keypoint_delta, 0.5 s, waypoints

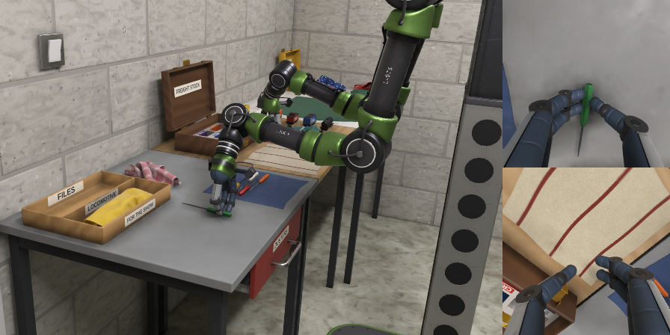R 83 493 1775, 0 100 0, 48 0 -88, 27, tips 0 -23 146, 12 22 147, -12 22 147. L -47 561 1278, 0 100 1, -42 1 -91, 7, tips 0 13 145, 12 -11 147, -12 -12 147. Base. Camera 1381, 2 33 94, 100 -5 0

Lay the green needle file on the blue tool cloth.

R500500500498500504502500496t500500500i500500500m500501500 L508475513498499507499500490t500494498i500505498m500505498 B500500500
